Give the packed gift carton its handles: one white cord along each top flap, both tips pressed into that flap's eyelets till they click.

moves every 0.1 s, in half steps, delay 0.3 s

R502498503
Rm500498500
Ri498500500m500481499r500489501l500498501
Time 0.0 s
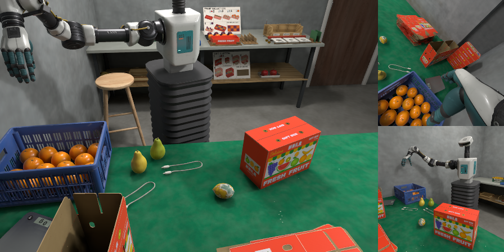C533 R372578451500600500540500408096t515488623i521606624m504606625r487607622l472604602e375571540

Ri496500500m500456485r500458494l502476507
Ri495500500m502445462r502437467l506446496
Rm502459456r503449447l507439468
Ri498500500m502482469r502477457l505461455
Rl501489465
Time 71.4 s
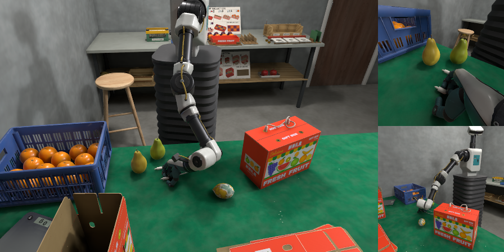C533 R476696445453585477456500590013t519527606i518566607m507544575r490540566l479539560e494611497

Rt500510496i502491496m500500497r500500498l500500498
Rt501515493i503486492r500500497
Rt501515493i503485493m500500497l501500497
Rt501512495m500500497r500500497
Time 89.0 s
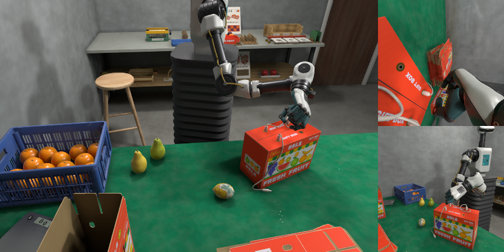C533 R589630450433570475535500406014t518526606i517568608m506544574r490540566l479539559e542617513

R477496498 B512506497
R481498496500498500500 B511505497
R482496498 B511505497
R483496499 B510505498
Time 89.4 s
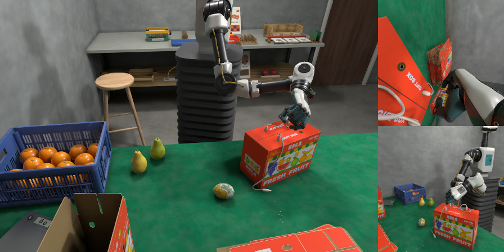C533 R589630450432569475535500406014t518526606i517568608m506544574r490540566l479539559e541616512

R486496500 B508504498
R488496501 B507503498
R490496499 B506503498
R491496501 B505503499
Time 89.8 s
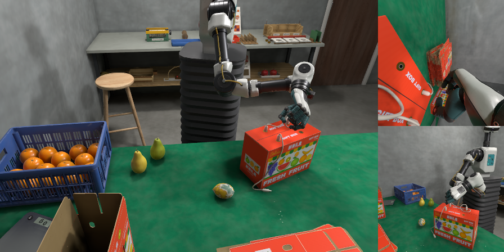C533 R589630450432569475535500406014t518526606i517568608m506544574r490540566l479539559e540615511

R494496502 B504502499
R496496501
B501500500
hold
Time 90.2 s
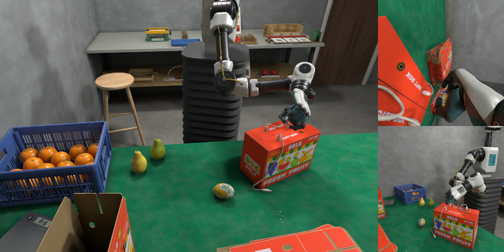C533 R589630450432569475534500406014t518526606i517568608m506544574r490540566l479539559e539613510

hold
hold
hold
R483506497
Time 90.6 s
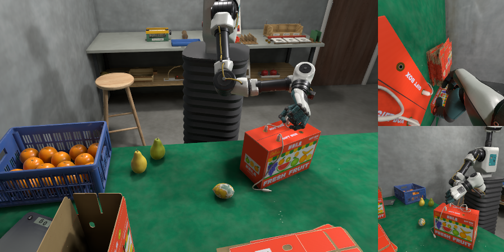C533 R588630450432569475534500406014t518526606i517568608m506544574r490540566l479539559e539613510

R466516489
R454522482
R456522481
R461522485
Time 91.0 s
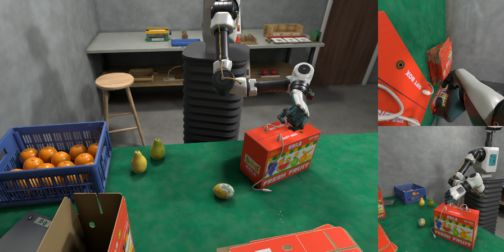C533 R585632448432569475534500406014t518526606i517568608m506544574r490540566l479539559e534611507

R471524488
R483528492
R492530498
R502522503500498500500
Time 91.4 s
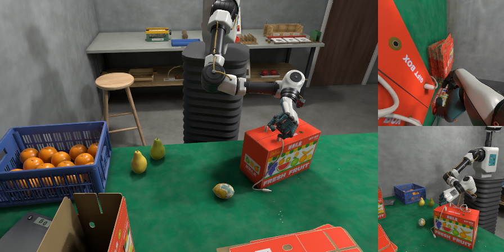C533 R577638445432569475535500406014t518526606i517568608m506544574r490540566l479539559e524603503

R509512506
R517502511
R523498513
R526496514
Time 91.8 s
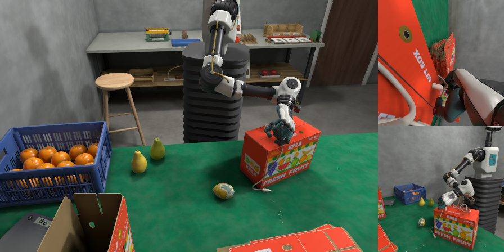C533 R576643444433569475535500406014t518526606i517568608m506544574r490540566l479539559e523605505

R526496514
R524496515
R524496518
R526492524499502503500
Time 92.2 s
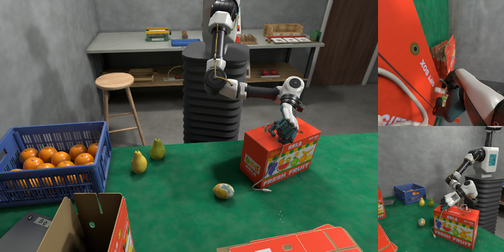C533 R581643446433569475535500406014t518526606i517568608m506544574r490540566l479539559e528611509

R524488529497504507500m501499499
R524484532495504511500
R521480532496504512500
R512484521498504508500
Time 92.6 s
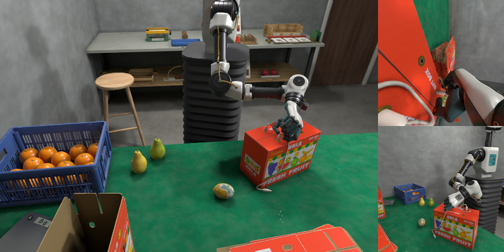C533 R586642451431568475534500406014t518526606i517568608m506544574r490540566l479539559e538618515

R503492508498502504500i500499500m499500501
hold
hold
hold
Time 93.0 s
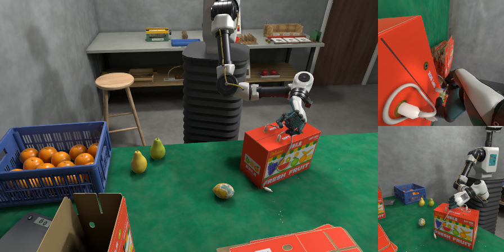C533 R589639455426563476531500405014t518526606i517568608m507543574r490540566l479539559e544621519

hold
hold
hold
hold
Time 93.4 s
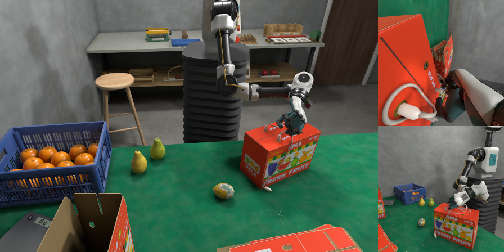C533 R589639455426563475532500405014t518526606i517567608m506543575r490540566l479539559e544621519

hold
hold
hold
hold
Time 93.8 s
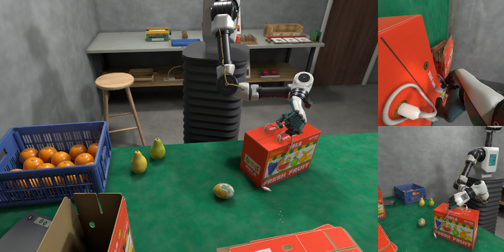C533 R589639455426563475532500405014t518526606i517567608m506543575r490540566l479539559e544621519

hold
hold
hold
hold
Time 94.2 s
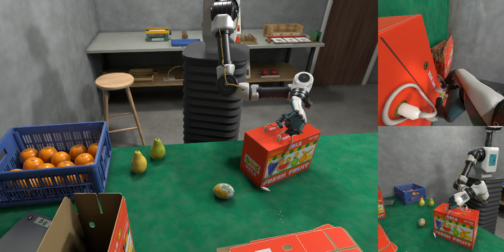C533 R589639455426563475532500405014t518526606i517567608m506543575r490540566l479539559e544621519

hold
hold
hold
hold
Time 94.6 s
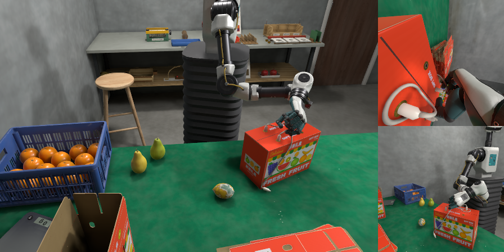C533 R589639455426563475532500405014t518526606i517567608m506543575r490540566l479539559e544621519

hold
hold
hold
hold
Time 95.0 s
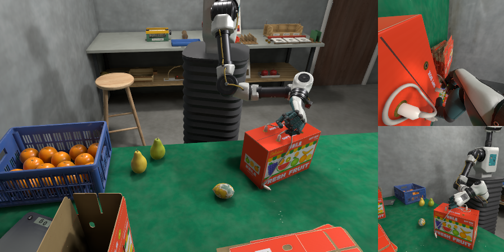C533 R589639455426563475532500405014t518526606i517567608m506543575r490540566l479539559e544621519

hold
hold
hold
hold
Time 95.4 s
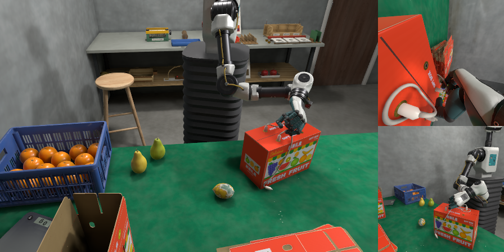C533 R589639455426563475532500405014t518526606i517567608m506543575r490540566l479539559e544621519

hold
hold
hold
hold
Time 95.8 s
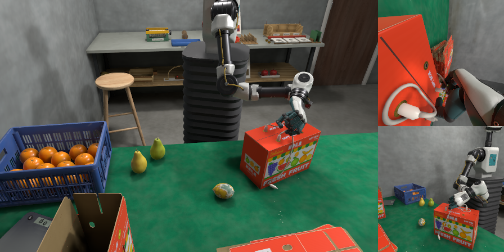C533 R589639455426563475532500405014t518526606i517567608m506543575r490540566l479539559e544621519

hold
hold
hold
hold
